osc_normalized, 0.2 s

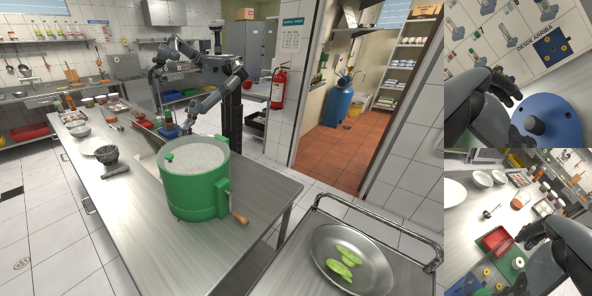R 623 -23 400, -1 0 -100, 28 -96 -1, 79, tips 17 2 124, 28 98 125, 6 96 125, -14 43 57. L 638 272 82, 0 0 -100, -99 -17 0, 59, tips 17 -10 123, 27 -85 125, 6 -84 125, -13 -40 66. Base. Camera 1234 1224 656, -60 -61 -51, -70 71 -3

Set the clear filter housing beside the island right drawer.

[0.298, -0.046, 0.004, 0.005, -0.004, 0.400, -0.33, 0.000, 0.000, 0.000, 0.000, 0.000, 0.000, 0.000, 0.000, 0.000, 0.000, 0.000, 0.000, 0.000, 0.000, 0.000, 0.000, 0.000, 0.000, -0.42, 0.000, 0.000, 0.000, 0.000, 0.000, 0.000, 0.000, 0.000, 0.000, 0.000, 0.000, 0.000, 0.000, 0.000, 0.000]
